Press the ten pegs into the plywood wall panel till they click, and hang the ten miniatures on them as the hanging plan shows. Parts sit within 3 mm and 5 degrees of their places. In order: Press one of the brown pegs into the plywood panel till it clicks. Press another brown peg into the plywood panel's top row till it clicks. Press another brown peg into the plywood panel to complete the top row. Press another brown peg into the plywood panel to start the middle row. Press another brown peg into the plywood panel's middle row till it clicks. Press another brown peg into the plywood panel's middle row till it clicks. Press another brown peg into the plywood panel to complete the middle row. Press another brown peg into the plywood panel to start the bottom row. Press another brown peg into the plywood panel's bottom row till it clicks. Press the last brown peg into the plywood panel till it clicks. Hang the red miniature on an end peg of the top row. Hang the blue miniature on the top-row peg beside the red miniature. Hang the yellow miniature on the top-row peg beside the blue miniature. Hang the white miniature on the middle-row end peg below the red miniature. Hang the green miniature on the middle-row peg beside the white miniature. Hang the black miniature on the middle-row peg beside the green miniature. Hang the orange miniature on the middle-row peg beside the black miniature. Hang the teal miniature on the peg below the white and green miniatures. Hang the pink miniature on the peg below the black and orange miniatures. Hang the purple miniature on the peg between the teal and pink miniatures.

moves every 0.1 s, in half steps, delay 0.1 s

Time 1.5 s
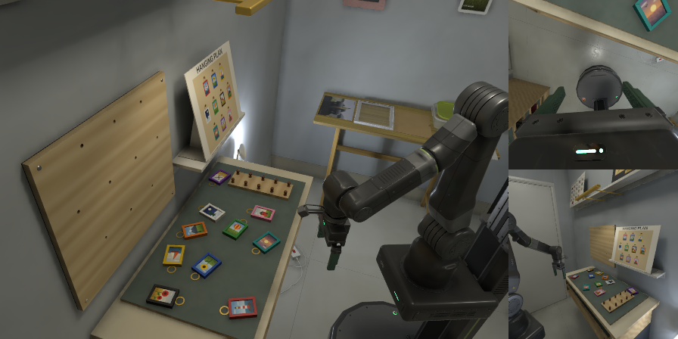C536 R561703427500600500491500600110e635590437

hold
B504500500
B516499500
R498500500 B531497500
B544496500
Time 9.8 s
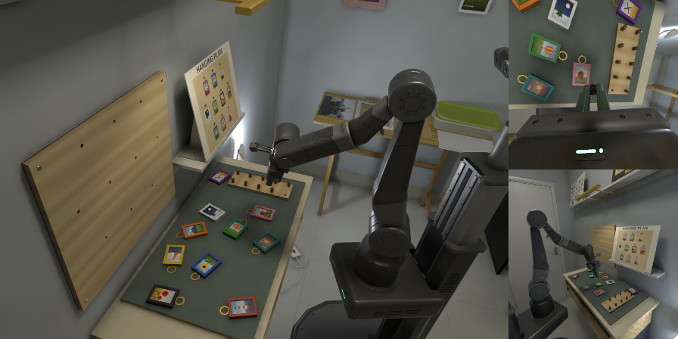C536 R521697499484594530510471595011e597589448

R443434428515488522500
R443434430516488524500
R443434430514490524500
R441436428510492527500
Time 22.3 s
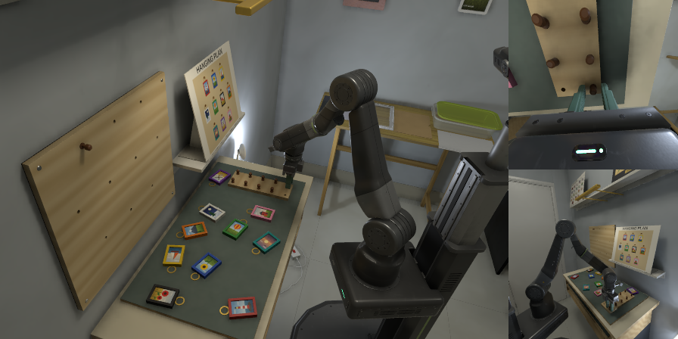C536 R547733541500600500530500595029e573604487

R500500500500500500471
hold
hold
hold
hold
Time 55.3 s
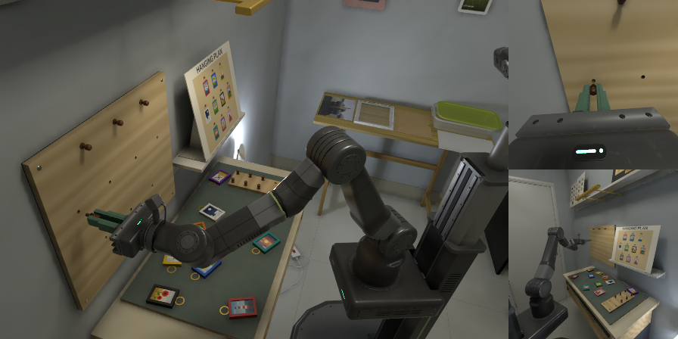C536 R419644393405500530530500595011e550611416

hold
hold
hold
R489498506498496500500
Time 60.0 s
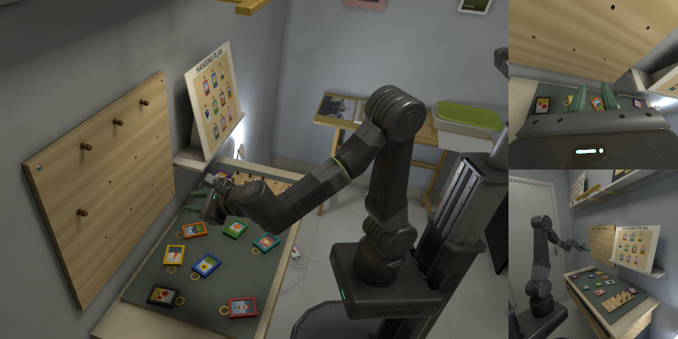C536 R467666435429551550526453584029e582592432

R554544591501510464500
R554546591499512464500
R552544591497512464500
R550544592493512465500
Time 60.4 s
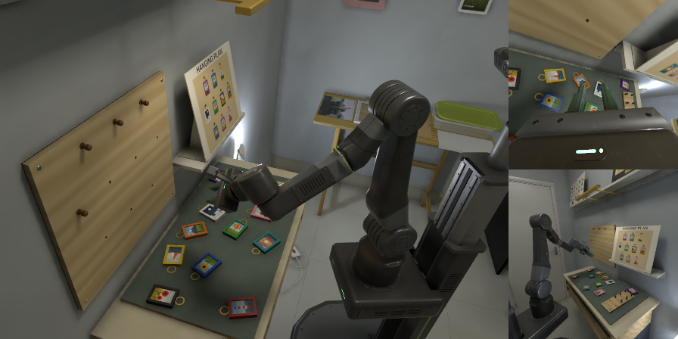C536 R478676454449567554518447583029e585591436

R550544594489512467500
R548546592487512468500
R548546592485512470500
R546544590482512472500
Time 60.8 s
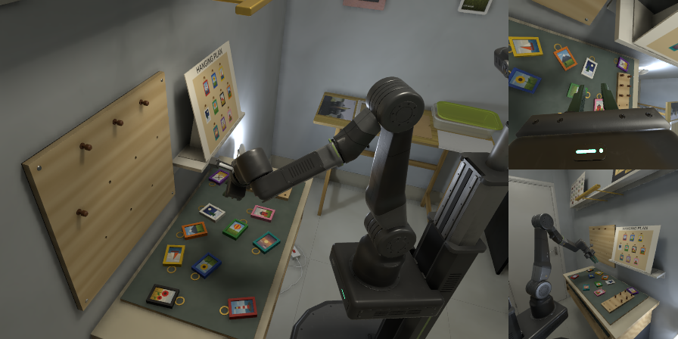C536 R488686474471581551512450586029e584591440

R546544590480512477500
R544546588479514481500
R544546588477514483500
R541544587478512485500
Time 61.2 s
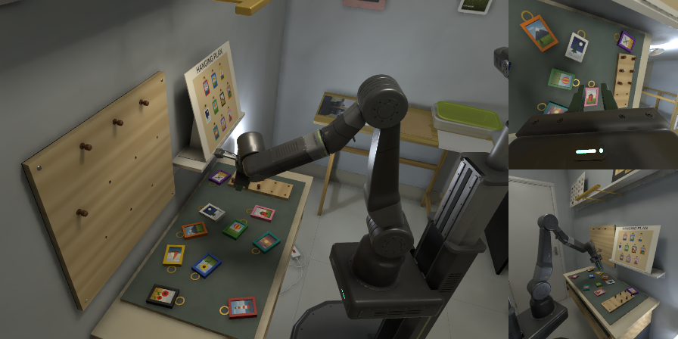C536 R498696493489591539513462592029e579593447

R541544585476512487500
R541546585476514491500
R539546585477514495500
R539548583477512497500
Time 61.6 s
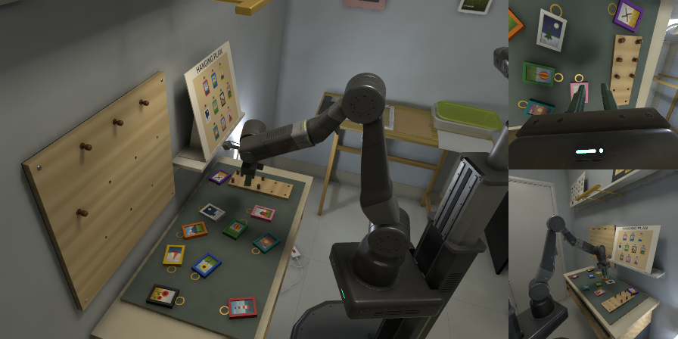C536 R506706511499597523519478596029e572596457

R539550581478512499500
R534550576480512501500
R530548566484510502500
R524544549486506502500
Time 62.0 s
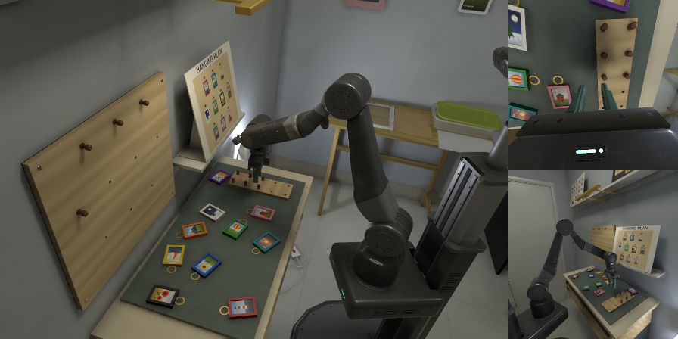C536 R513717529501600506528494596029e566601471

R515540532490504501500
R508532515
R505520503
R502510498500500500500
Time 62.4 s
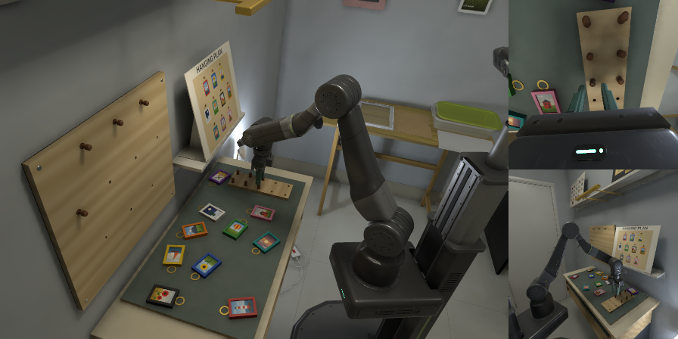C536 R516726535500600500530500595029e562606481

hold
hold
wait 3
R501498496
hold
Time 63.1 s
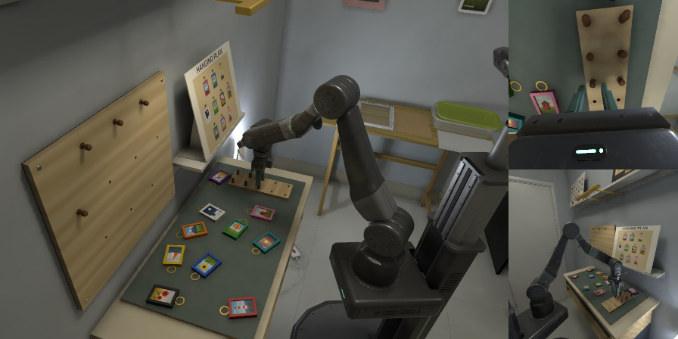C536 R516726535500600500530500595029e561607481

hold
hold
R500520498
R500538498
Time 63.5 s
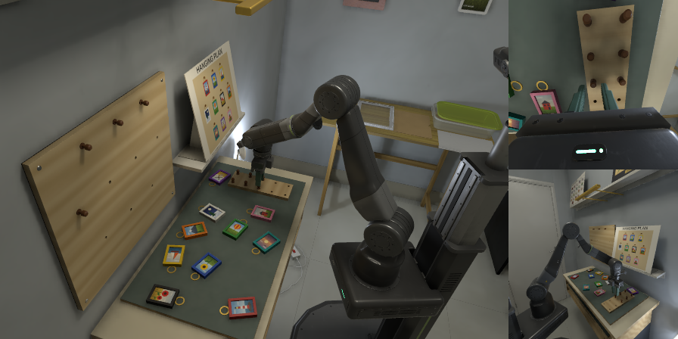C536 R516726535500600500530500595029e561607481

R500534498
R502516498
hold
hold
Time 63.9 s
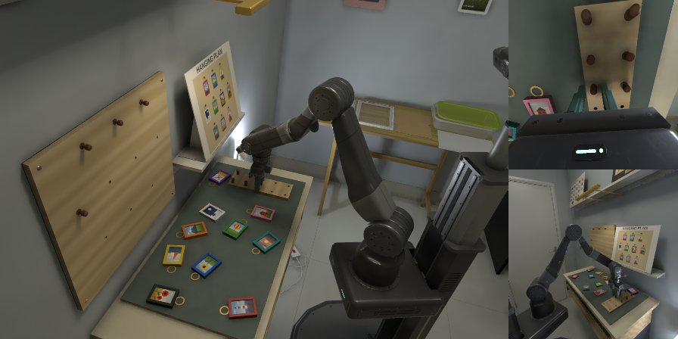C536 R516733534500600500530500595029e558610483

R502500498500500500471
hold
hold
hold
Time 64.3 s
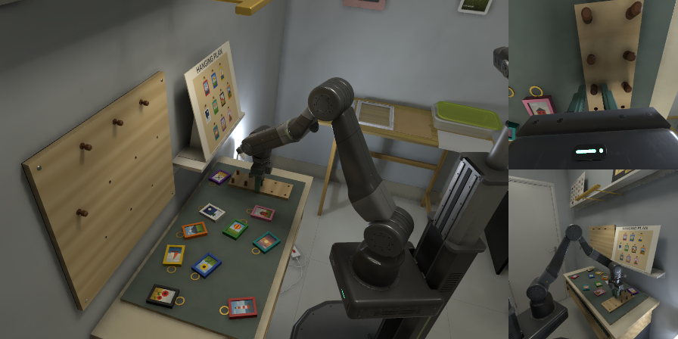C536 R516733534500600500530500595029e558610483

hold
hold
hold
hold
R502480500
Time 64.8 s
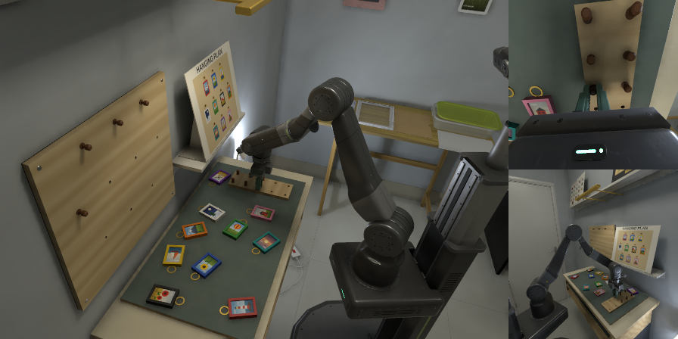C536 R516733534500600500530500595011e558610483

R499462496500500502500
R491448481502498512500
R480442465505494521500
R470436448506490527500
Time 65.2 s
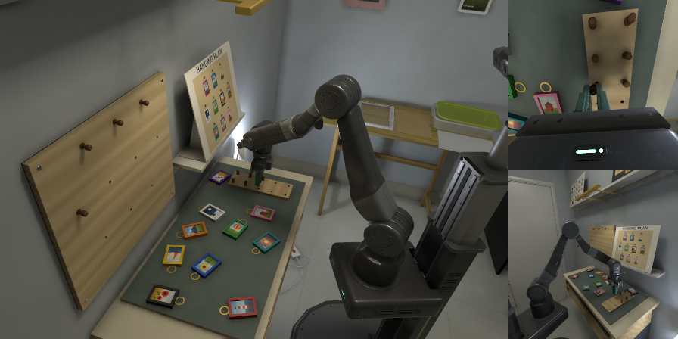C536 R514725532495600501529501596011e562606480

R462436435505488532500
R459440429505486536500
R459442429507486535500
R457444430507488535500
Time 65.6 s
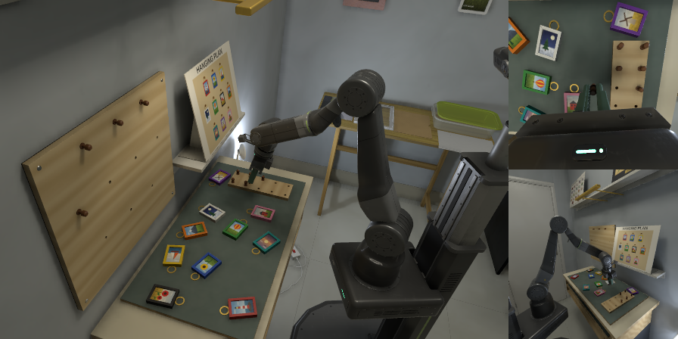C536 R506712519471596504520501598011e573597468

R457446428505488534500
R455448428505488534500
R455448428507490535500
R455448428507490535500
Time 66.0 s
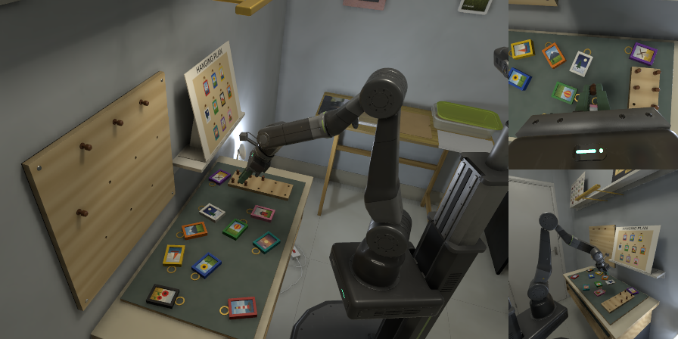C536 R496701504448585506511500599011e583592458

R454446426507490535500
R452446422507490535500
R450446421508492537500
R447444419508494537500
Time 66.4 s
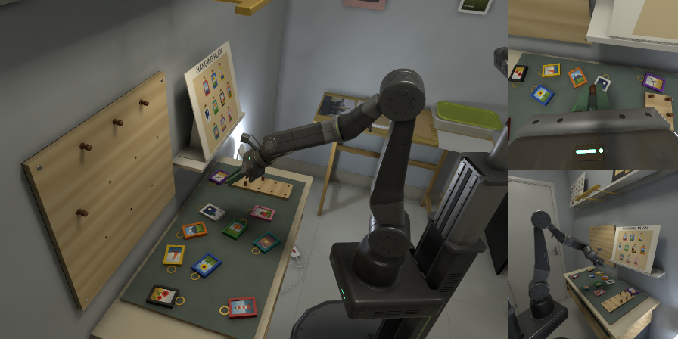C536 R486690488428569506505496600011e591590451

R445444417507494535500
R445444415507496533500
R443442416505498532500
R443442416504500530500
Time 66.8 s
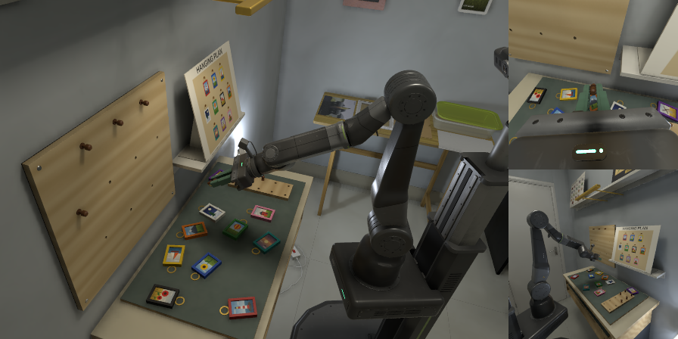C536 R474678471412548507504492600011e594589447

R443442416504502530500
R443442416504504528500
R445444417504506524500
R443446420501506522500
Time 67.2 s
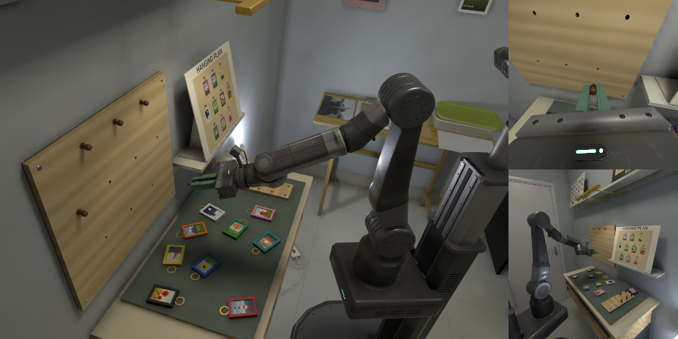C536 R462667453405529511508490599011e591589443

R444446422501508522500
R442448422499510520500
R442448424497510519500
R440448426497510519500
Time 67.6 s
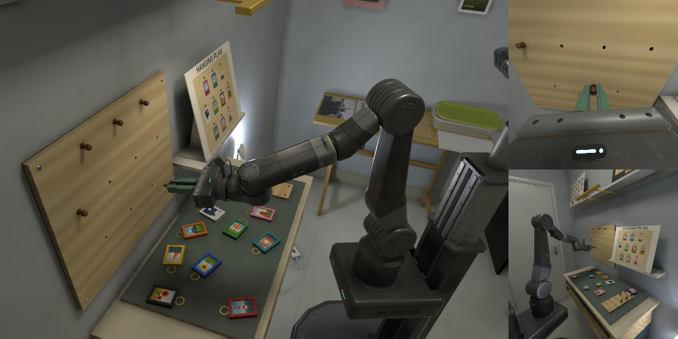C536 R449656436403514518517492598011e583591438

R441450430497512519500
R442458438494512515500
R446464449494510513500
R453474471495508509500
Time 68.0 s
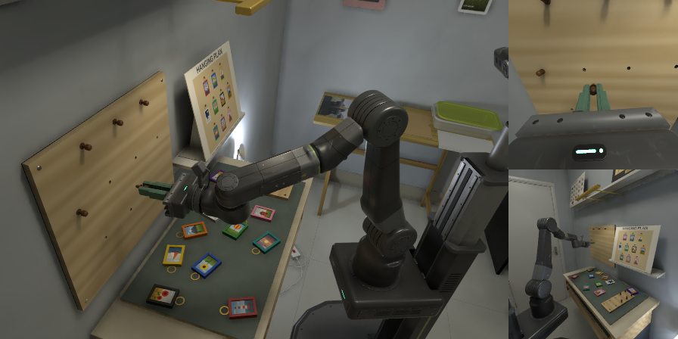C536 R436647422404504526526497596011e573596431

R462484488497506507500
R474492500499504504500
R484496504
R495498505
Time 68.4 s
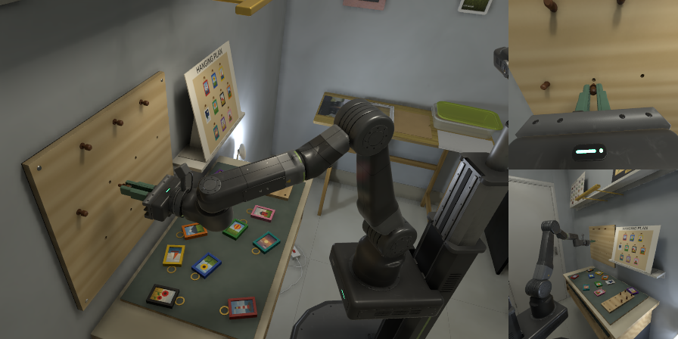C536 R428644419405500530530500595011e565599427

hold
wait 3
R503498504
hold
hold
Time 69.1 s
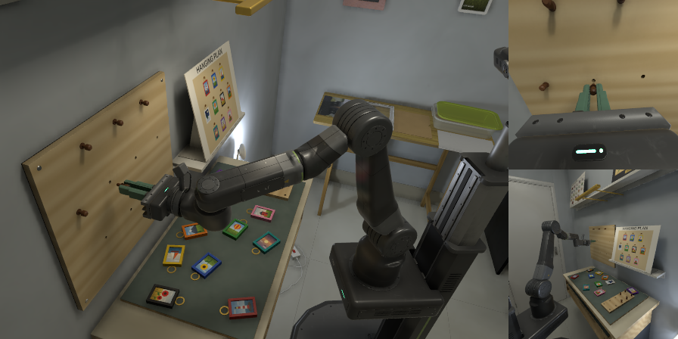C536 R428644420405500530530500595011e564600427

hold
R491498505500496500500
R477498510500494502500
R477498511
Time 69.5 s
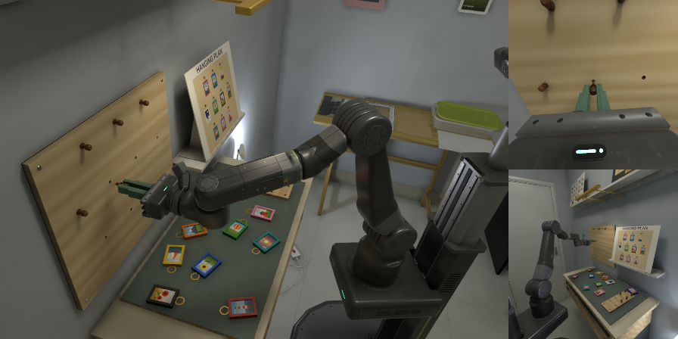C536 R426644420404500529529500596011e564600428

R483500507
R487498506
R483498507
R479500509
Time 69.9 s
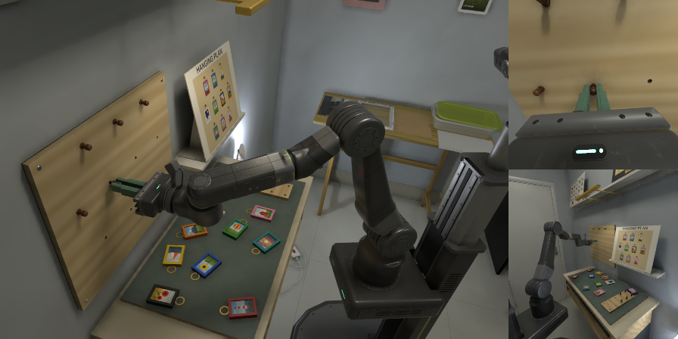C536 R422644422404500528528500596011e561601428

R477500511
R477500509
R479502509
hold
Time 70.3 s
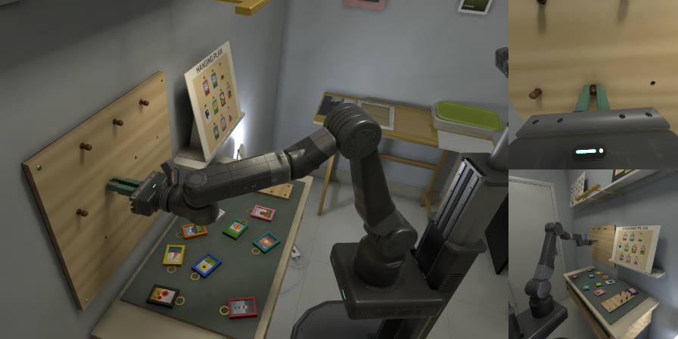C536 R420644422404500528528500596011e558603428

R483502509500500500509
R493500505
R502498502
R506498501
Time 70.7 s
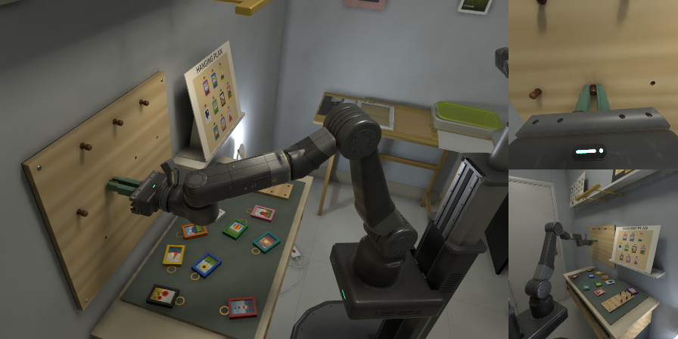C536 R420644422404500528528500596011e559603428

R506498501
R507498503
hold
hold
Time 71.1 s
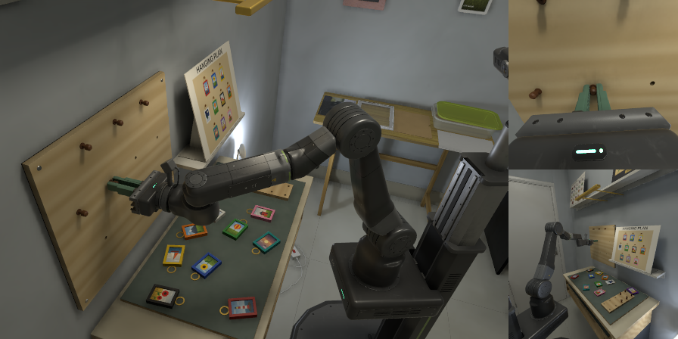C536 R420644422404500528528500596012e559602428

R506498501
hold
hold
R506498501500500500517
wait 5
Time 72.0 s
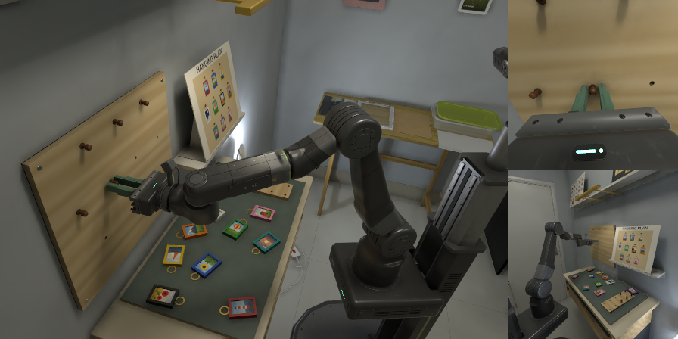C536 R421644422404500528528500596029e560602428

R510500497
R527500492
R549498491502496498500
R568500494503490495500
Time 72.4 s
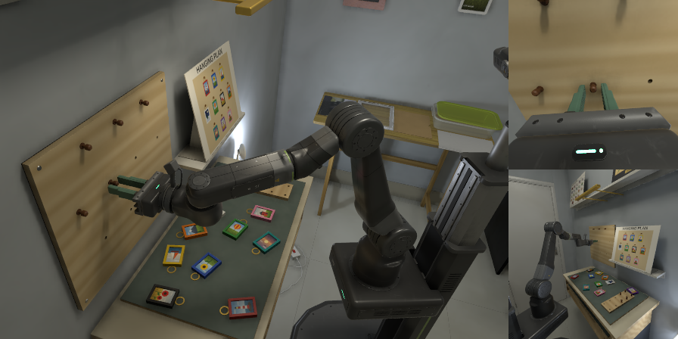C536 R423644421404500528528500596029e561601428

R582510506505486491500
R590520523506484487500
R591528543508484485500
R587534556506484485500
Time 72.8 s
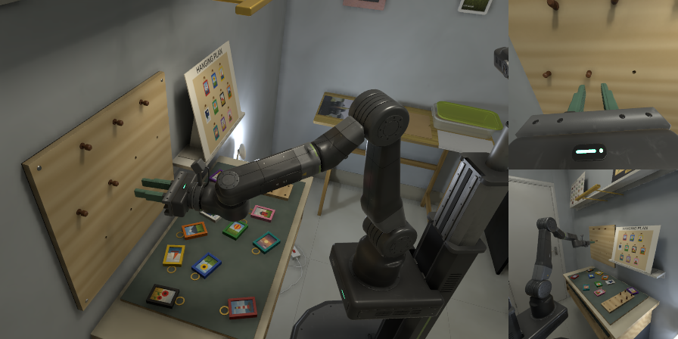C536 R439646422402505519518495598029e575594432

R579538565504486483500
R573540570503490481500
R570542574503492481500
R568544577503492481500
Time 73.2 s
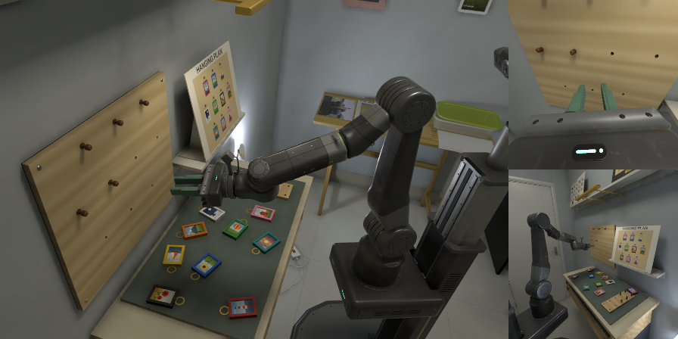C536 R456654435402516509507490599029e591590440

R565544581501494480500
R561546584501496478500
R559548584500498476500
R558550586500500476500
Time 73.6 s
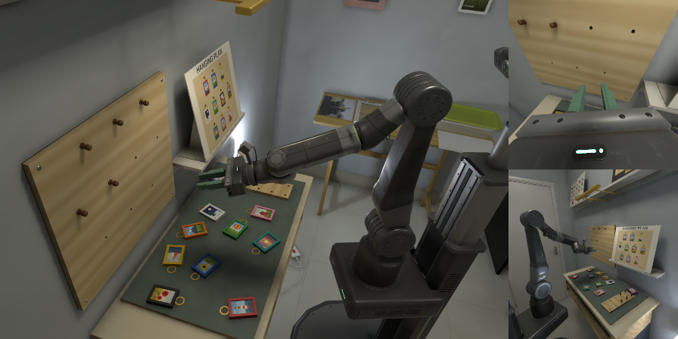C536 R470663452405531504500488599029e601588444

R556550589498502474500
R554550591498504472500
R552552591496506470500
R552552591495508468500
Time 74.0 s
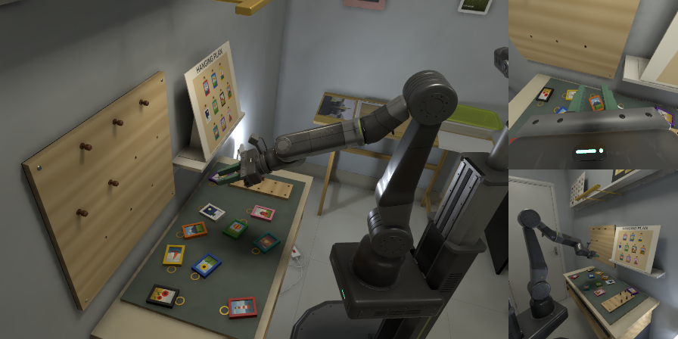C536 R482673471412548504498489599029e605588445

R550552594495510466500
R548552592495510466500
R546552592495510464500
R546550590495512464500
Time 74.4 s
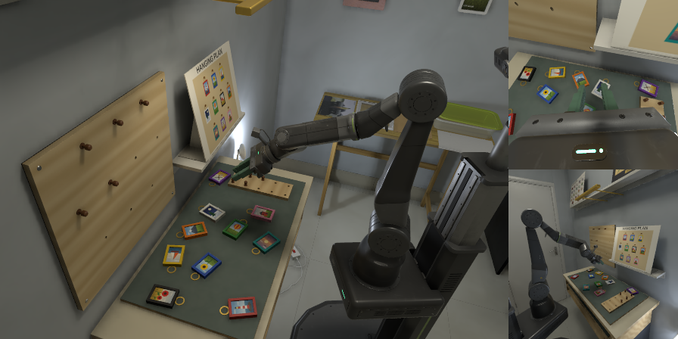C536 R493684490426567506502493600029e601588448

R546550588493512465500
R541550587493512465500
R539550587493514465500
R539550587493514465500
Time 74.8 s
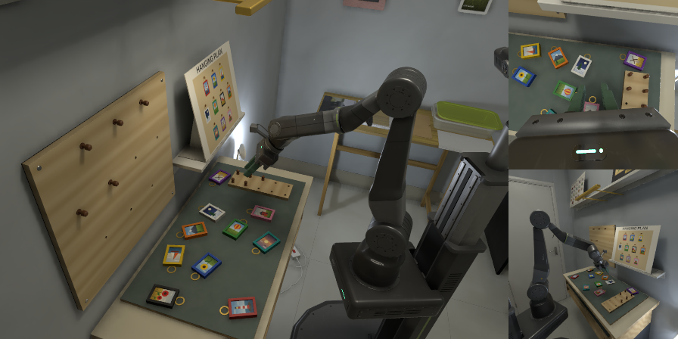C536 R503695509447584506509498600029e591590456

R539552587493514467500
R539554585493514467500
R537554585495514466500
R537556585495514466500
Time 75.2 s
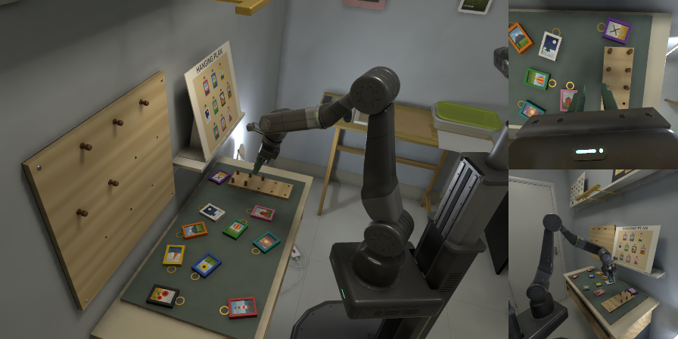C536 R512706527470595505518501598029e579595468

R534556580493514469500
R531554568494512473500
R522550551497508480500
R515544530498504486500
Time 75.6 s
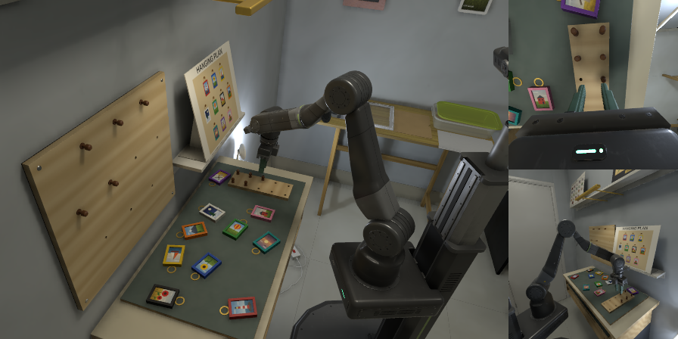C536 R519718545493600501528501596029e567605483

R508532515499502490500
R505520503
R502510500
hold
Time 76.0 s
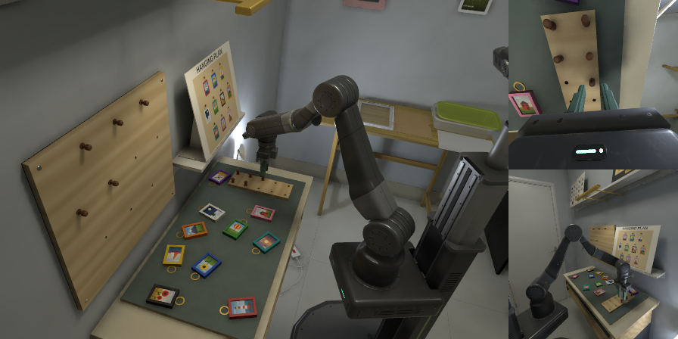C536 R521726549500600500530500595029e562610489

R500500498
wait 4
R501498496
hold
hold
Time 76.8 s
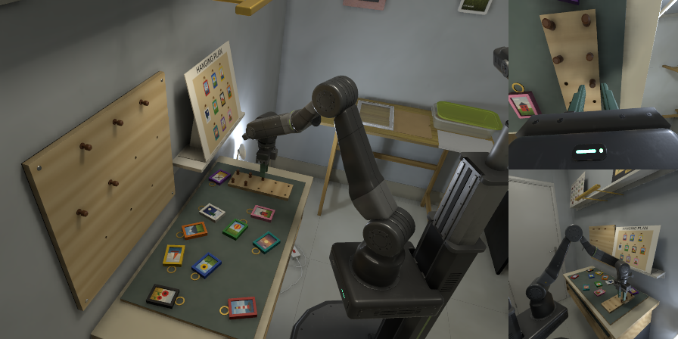C536 R521726549500600500530500595029e562610489

hold
R500520498
R497538496
R498534498
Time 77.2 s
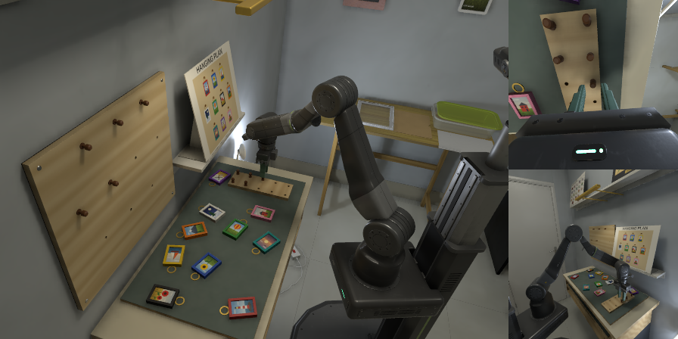C536 R521728549500600500530500595029e561611490

R502516498
hold
hold
hold
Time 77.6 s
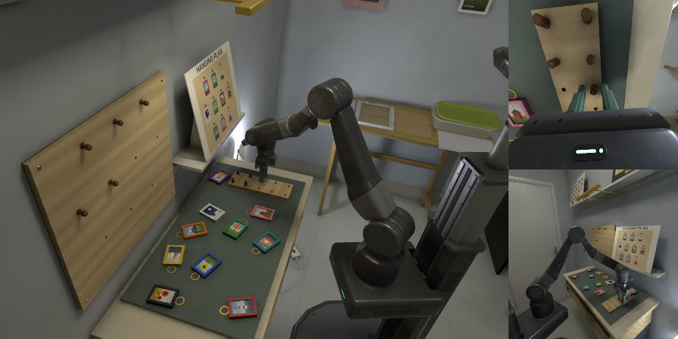C536 R520733549500600500530500595029e559613491

R502498498500500500471
hold
hold
hold
hold
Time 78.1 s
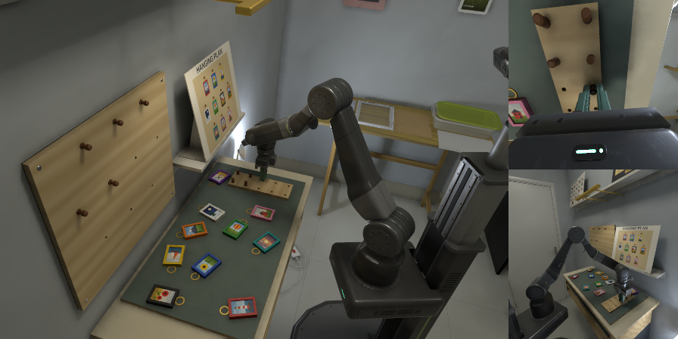C536 R520733549500600500530500595012e560613491

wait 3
R502482498
R499462496501500504500
R489446483504498512500
R480438465507496519500
